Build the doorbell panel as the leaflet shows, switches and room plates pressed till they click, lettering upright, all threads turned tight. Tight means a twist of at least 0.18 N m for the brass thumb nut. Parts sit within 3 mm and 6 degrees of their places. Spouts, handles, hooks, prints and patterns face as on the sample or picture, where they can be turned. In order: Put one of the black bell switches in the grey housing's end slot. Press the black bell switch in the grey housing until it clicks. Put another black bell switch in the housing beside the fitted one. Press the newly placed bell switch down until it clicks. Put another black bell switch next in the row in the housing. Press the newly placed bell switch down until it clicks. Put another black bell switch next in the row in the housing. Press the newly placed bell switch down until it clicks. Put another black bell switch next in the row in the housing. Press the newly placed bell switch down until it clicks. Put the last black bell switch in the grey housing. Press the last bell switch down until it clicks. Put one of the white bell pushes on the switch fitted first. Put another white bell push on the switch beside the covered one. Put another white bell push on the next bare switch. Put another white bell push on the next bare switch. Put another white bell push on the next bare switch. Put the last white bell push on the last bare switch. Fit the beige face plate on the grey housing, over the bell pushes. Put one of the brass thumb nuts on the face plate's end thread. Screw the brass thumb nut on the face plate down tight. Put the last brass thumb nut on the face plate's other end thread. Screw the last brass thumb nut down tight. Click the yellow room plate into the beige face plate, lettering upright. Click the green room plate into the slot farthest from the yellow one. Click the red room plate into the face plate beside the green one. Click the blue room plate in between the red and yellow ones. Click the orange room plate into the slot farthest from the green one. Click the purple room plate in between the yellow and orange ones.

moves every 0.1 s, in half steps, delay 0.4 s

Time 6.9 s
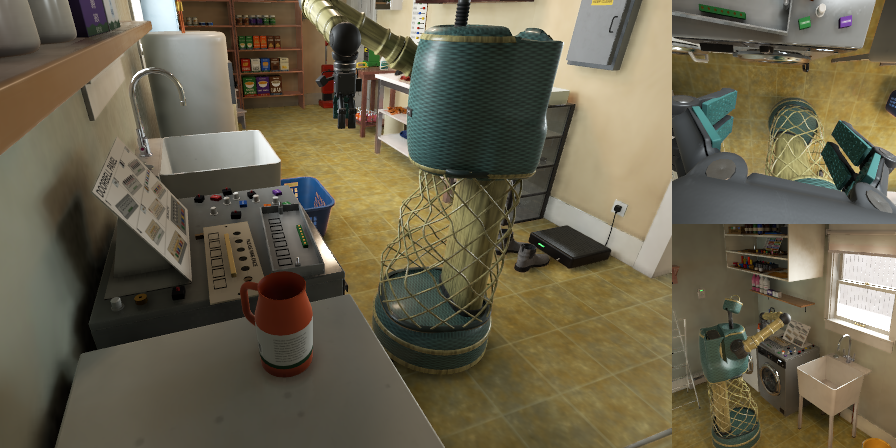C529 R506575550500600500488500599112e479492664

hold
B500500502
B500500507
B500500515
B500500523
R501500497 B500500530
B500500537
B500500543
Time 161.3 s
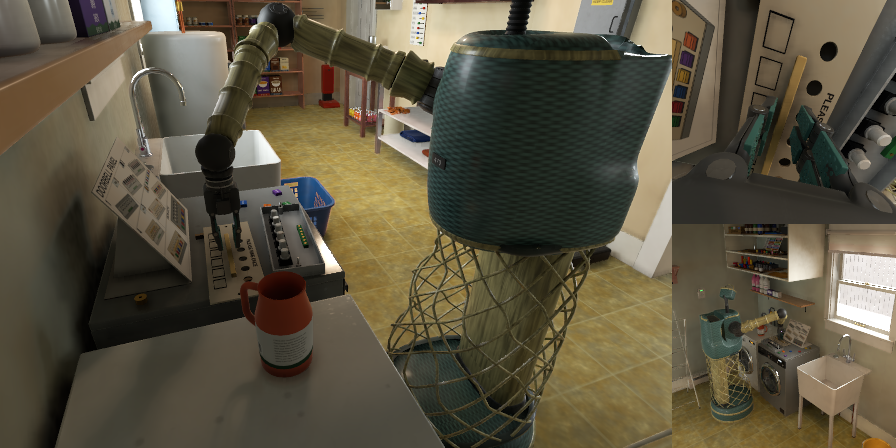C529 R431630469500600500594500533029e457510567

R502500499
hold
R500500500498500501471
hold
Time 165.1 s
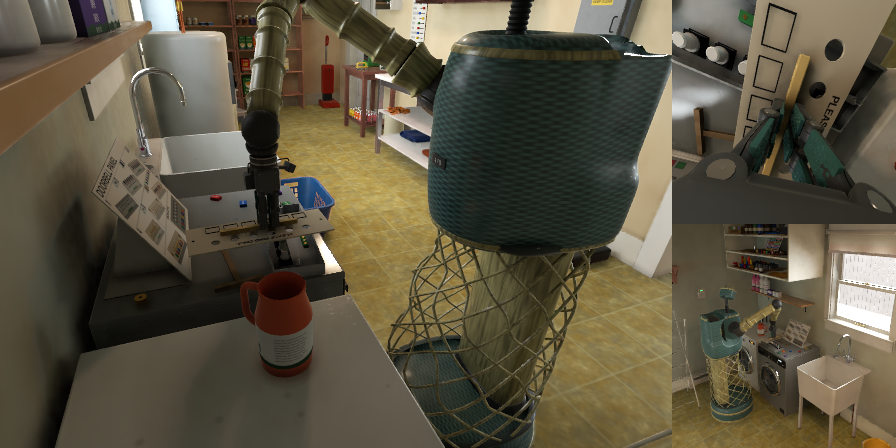C529 R458617474500600500529500404011e471481563

R508498506500548500500
R506498506500548500500
R507498508500548500500e520472477
R507498508501548502500
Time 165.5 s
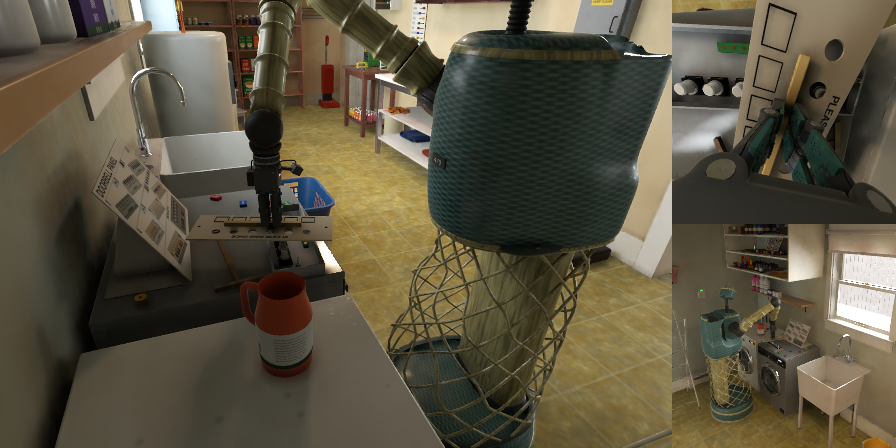C529 R459617475500600500497500400011e473477560

R505498509501548502500
R506498511500548500500
R502500514500548500500
R500502513501548502500
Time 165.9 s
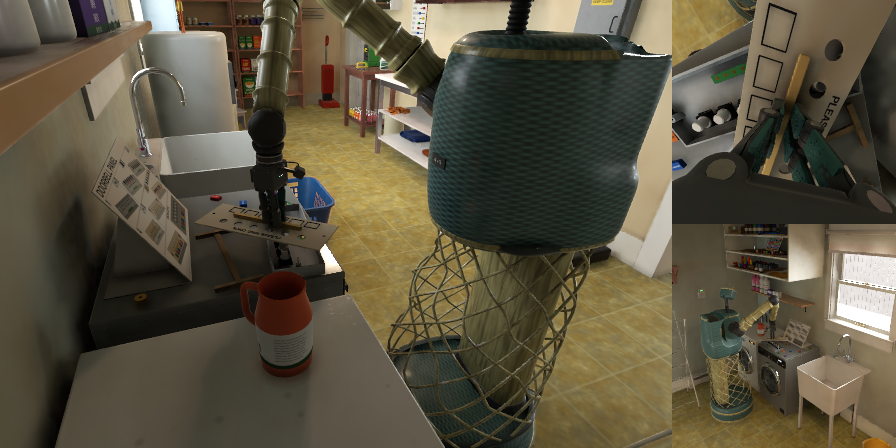C529 R461617477500600500460500408011e476472556

R502502512501548502500
R502504512501548502500
R502508512500546500500
R499516511500538500500
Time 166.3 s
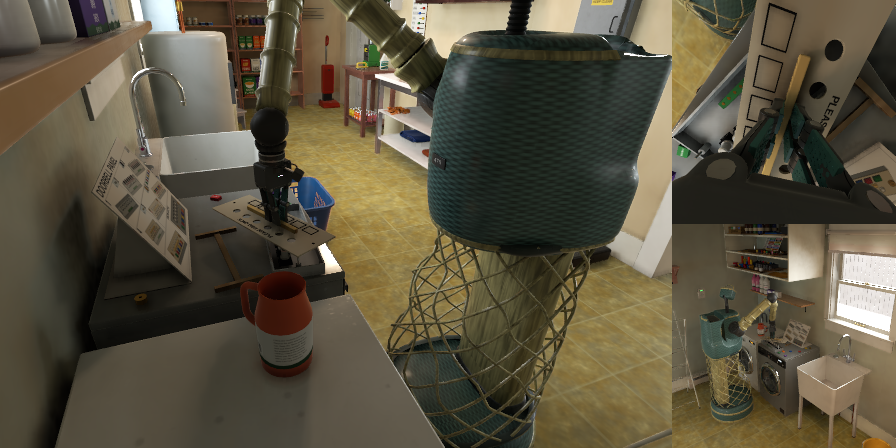C529 R462617479500600500429500430011e480466551

R500520506500530500500
R501516502500516500500
R502510499
R500506500
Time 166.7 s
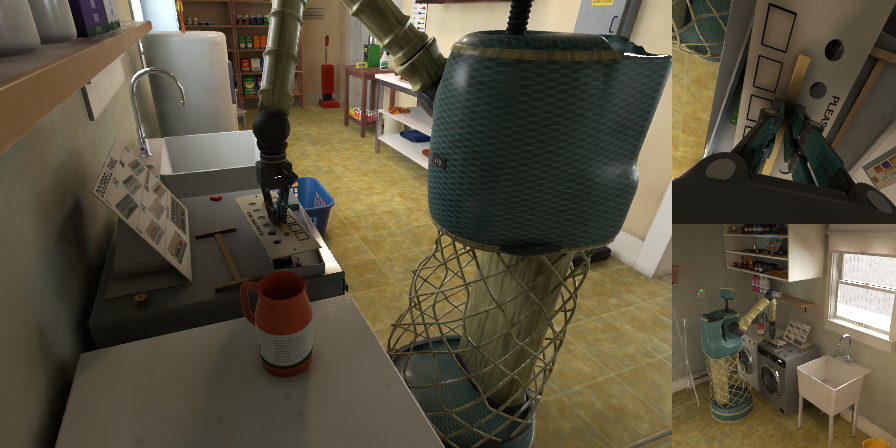C529 R462619482500600500408500460011e484462545

hold
R500498500502502499500
hold
R502498499
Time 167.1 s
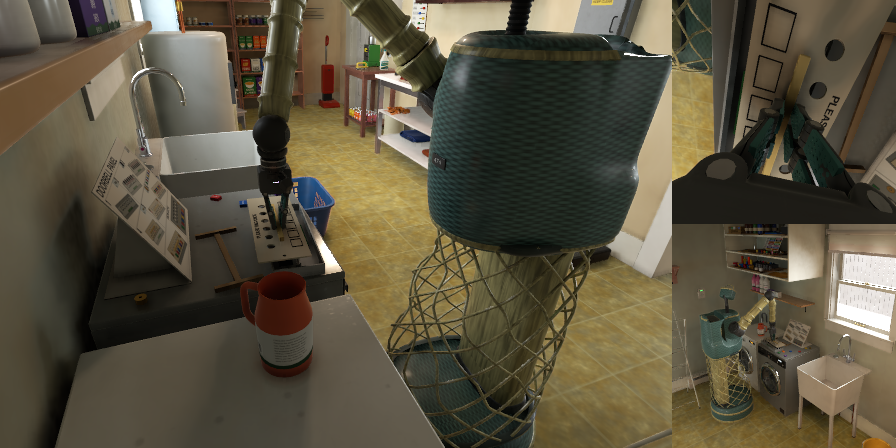C529 R462622483500600500404500473011e484463540

hold
hold
R516498503498500501500
R530500507
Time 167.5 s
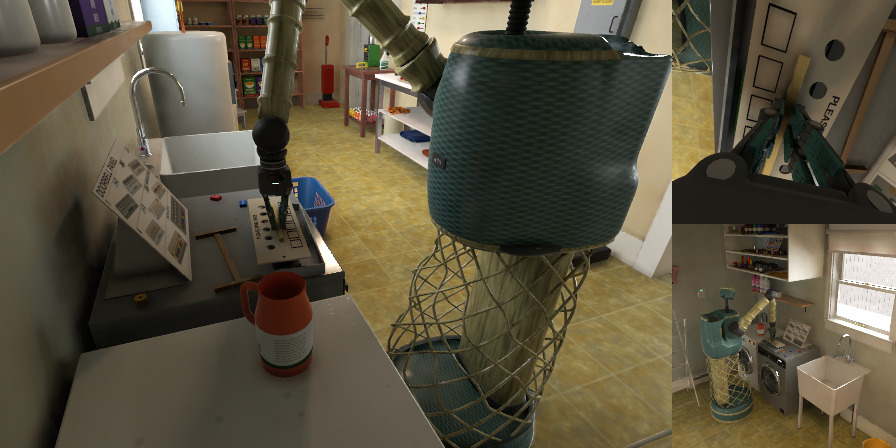C529 R462623483500600501403501474011e483463540

R537500511
R535500510499500498500
R523500505
R511500503
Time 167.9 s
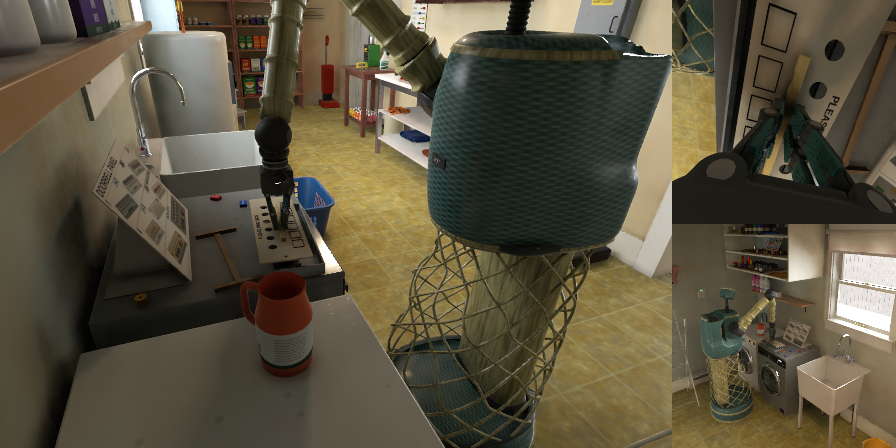C529 R465623484500600499403500474011e485461539

R504500501
hold
hold
hold
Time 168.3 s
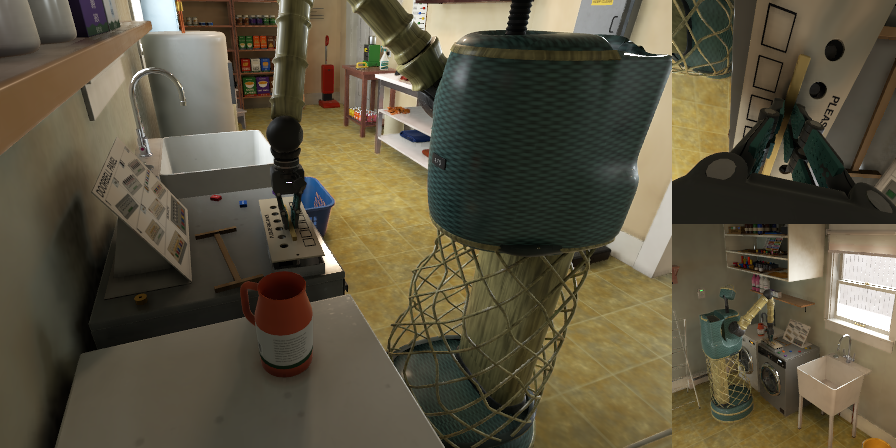C529 R470623485501600499403501474011e486460538

hold
hold
R500502500
R500506500
R500508500
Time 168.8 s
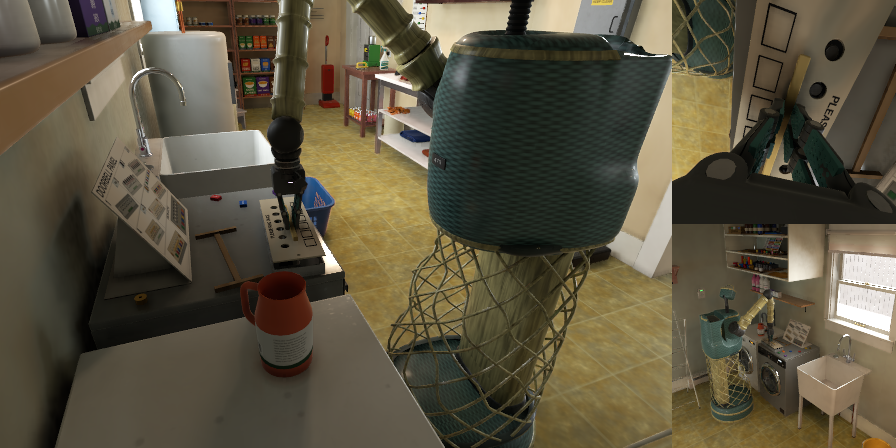C529 R470623485501600499403501474011e487460538

R500508500
R502510499
R502510499
R500510500
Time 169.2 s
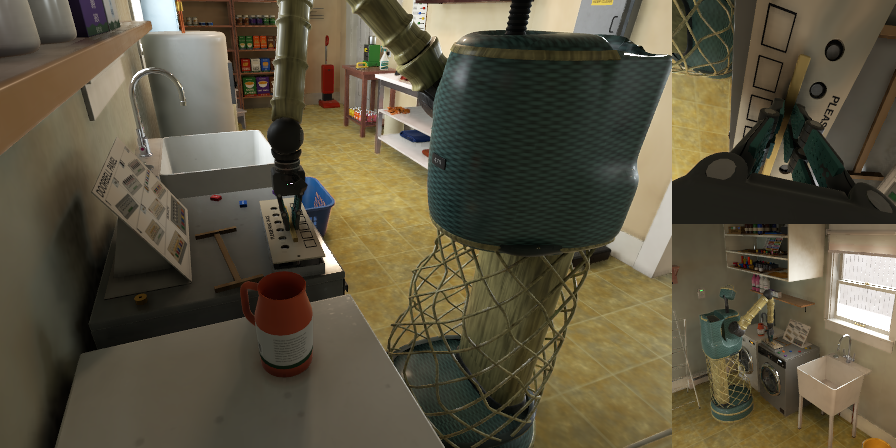C529 R470625485501600499403501474011e486460537

R500510500
R502508499
R502504499
hold
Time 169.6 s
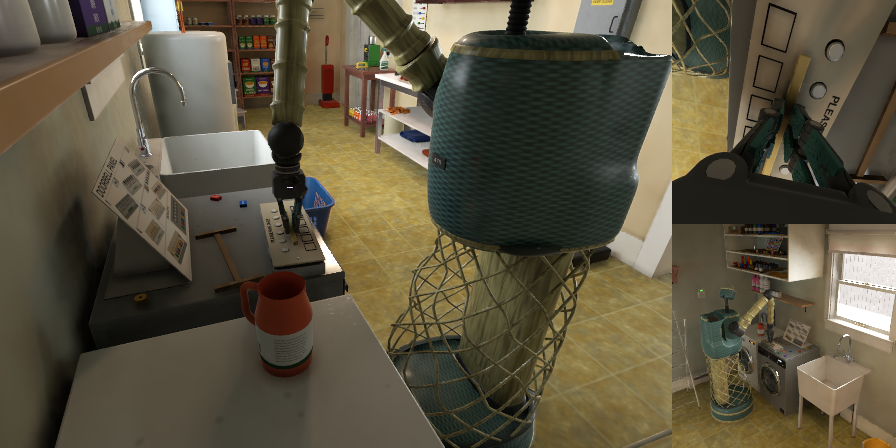C529 R470627485501600499403501474011e485461535

hold
hold
R500500500500500500510
R500496500500500500506
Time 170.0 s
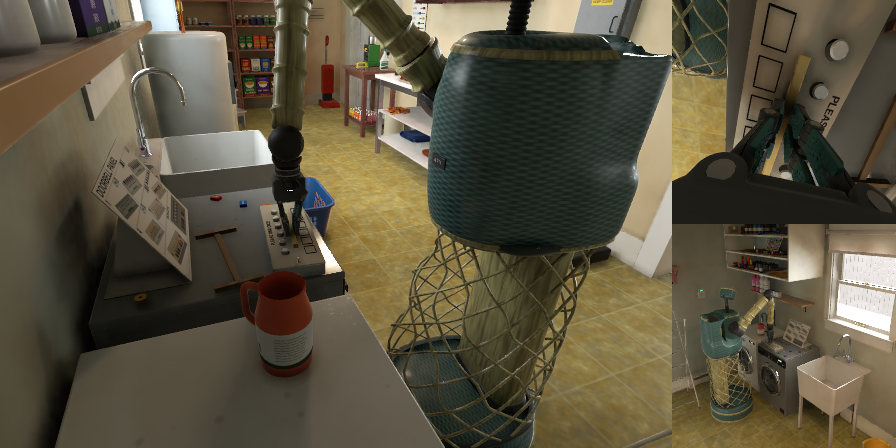C529 R470629485501600499403501474011e485462533

R500490500
R502484499
R502476499
R500472500
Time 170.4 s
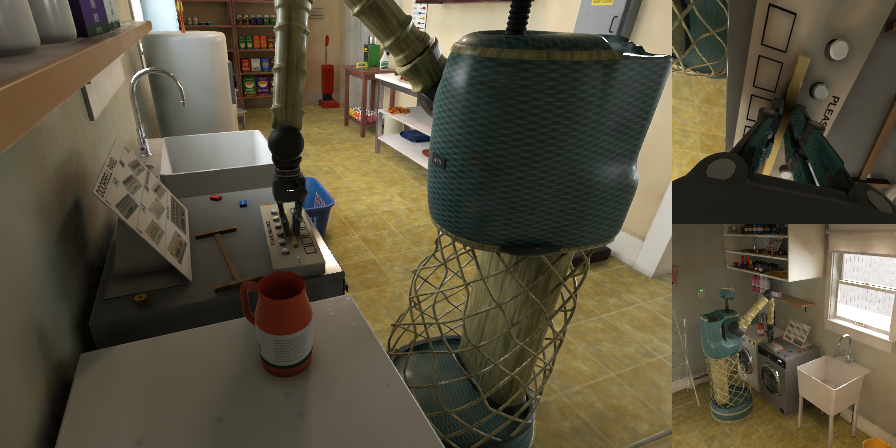C529 R470628485501600499403501474018e485462533

R500480500
hold
hold
hold
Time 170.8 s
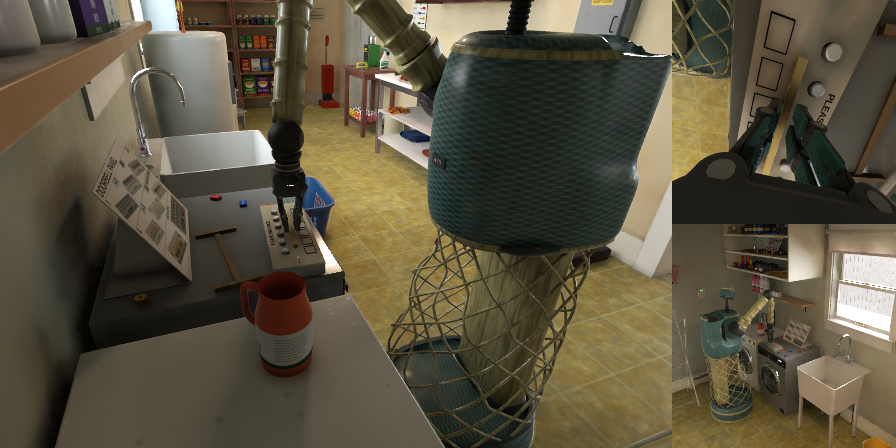C529 R470624485501600499403501474018e487460538

hold
hold
R493486504500500500515
R480474511
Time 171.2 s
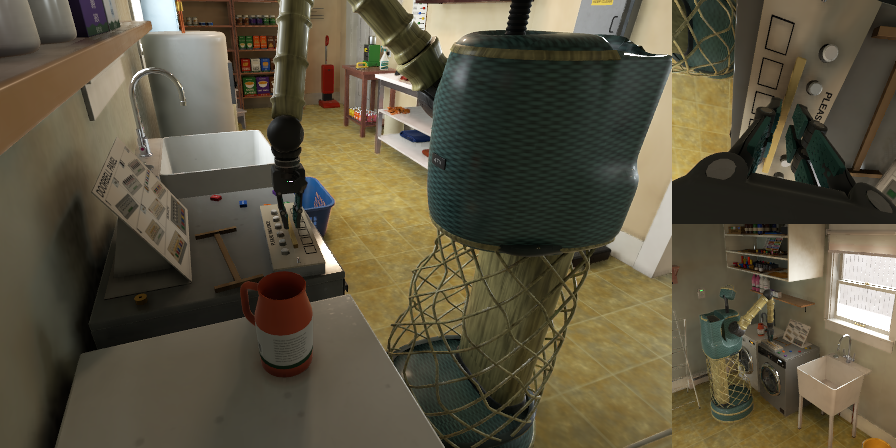C529 R470623485501600499403501474018e487460538

R456474527500494500500
R432484543500490500500
R412492558500484500500
R408498566500480500500
R407500570501476502500
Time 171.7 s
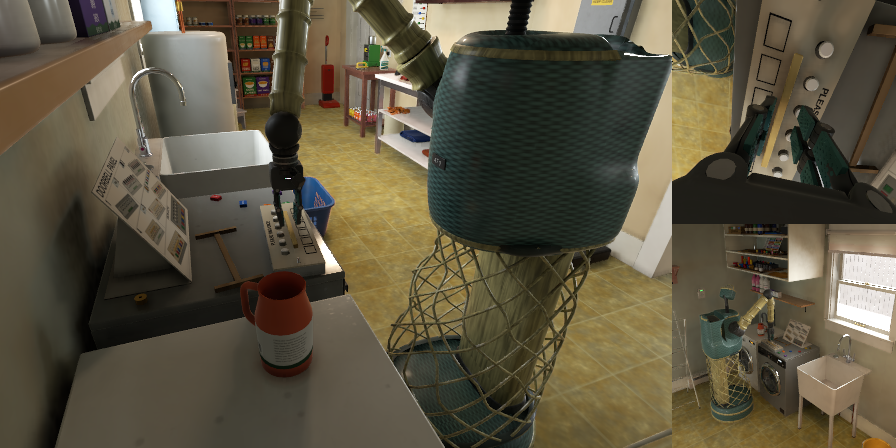C529 R468620486501600499403501474033e487459543

R409500570503476501500
R407500570503474501500
R408500572501474502500
R407500575501474502500
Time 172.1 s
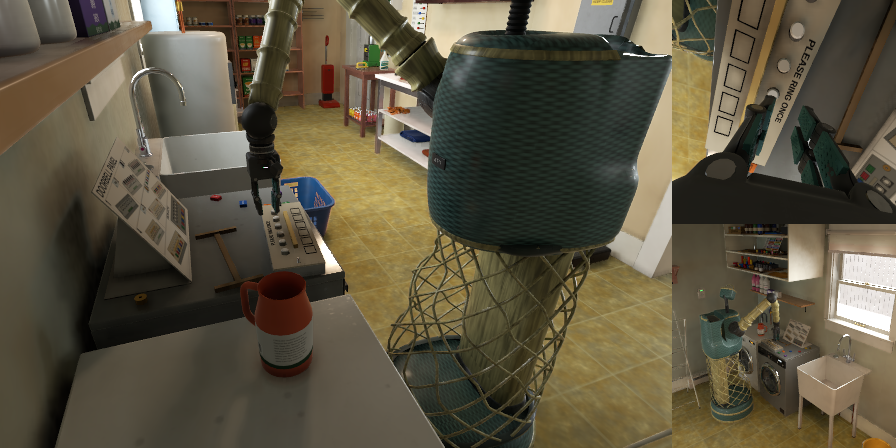C529 R451618498501600499407501463033e483466564

R410500572501476502500
R409498568503478501500
R406498567503482501500
R404500565501488502500
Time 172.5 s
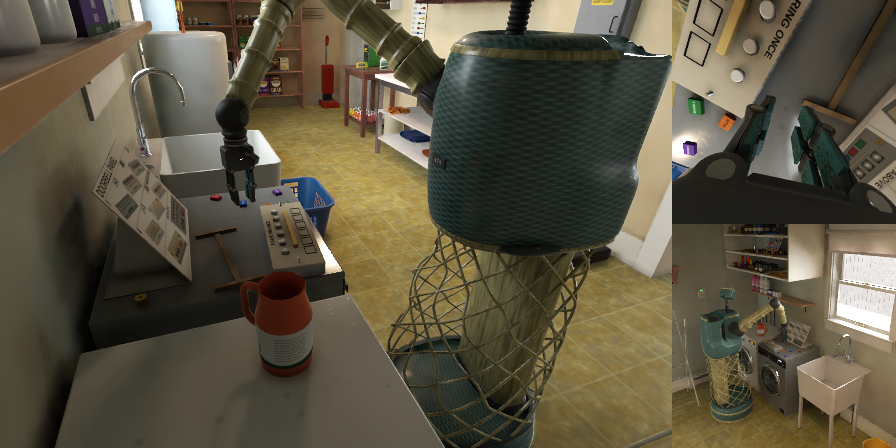C529 R430618513501600499416500446033e479476583

R404500559501494502500
R400498554
R398498548
R401500539
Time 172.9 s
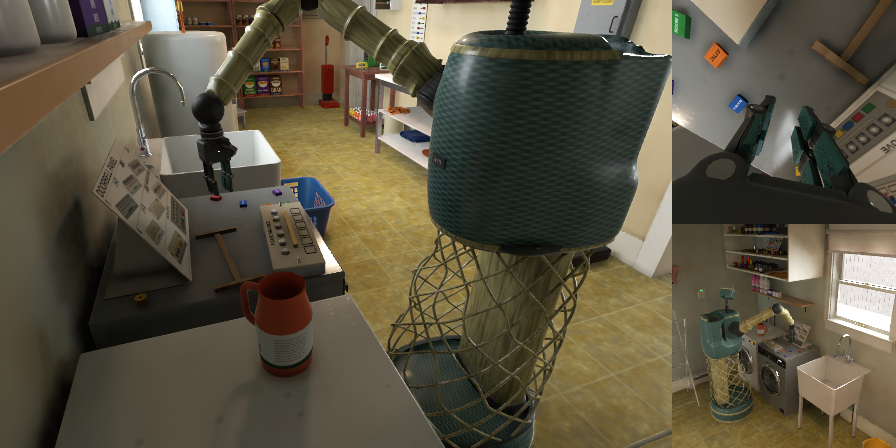C529 R410618529501600500426501433033e477487595

R402500530
R404502517
R408510507
R418528495
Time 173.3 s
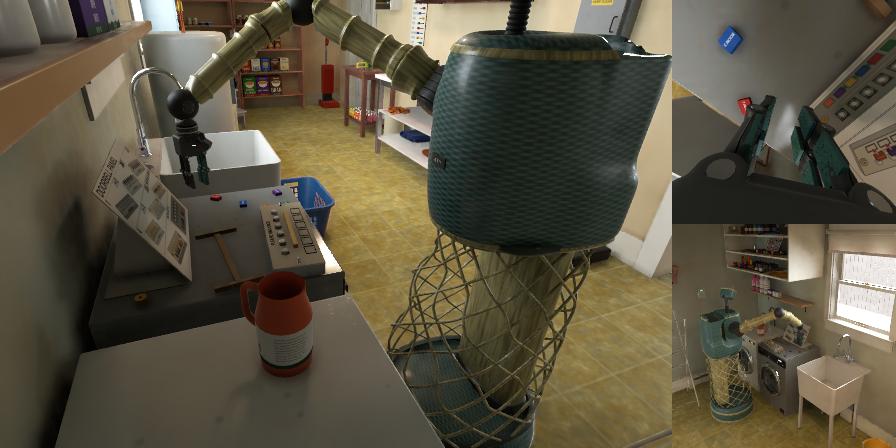C529 R388618542501600500428501431033e472498597

R434544490
R461548490
R485542492
R498526494
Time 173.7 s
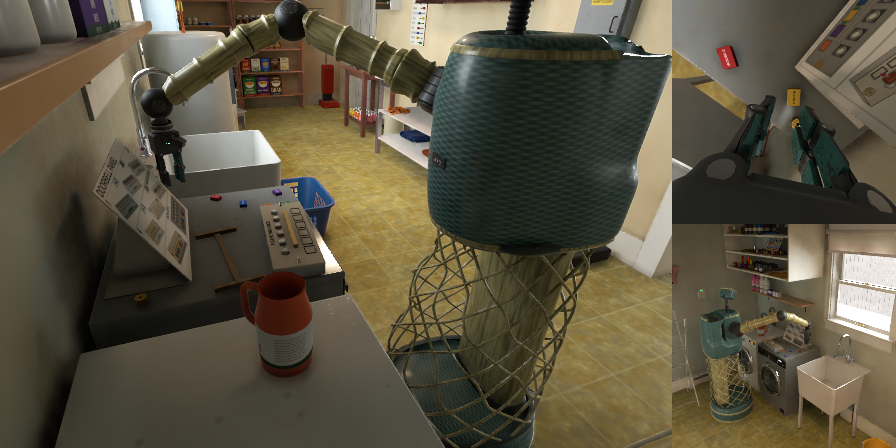C529 R366619547501600500428501431033e464509591

R501512496
hold
R501502497
R501500497
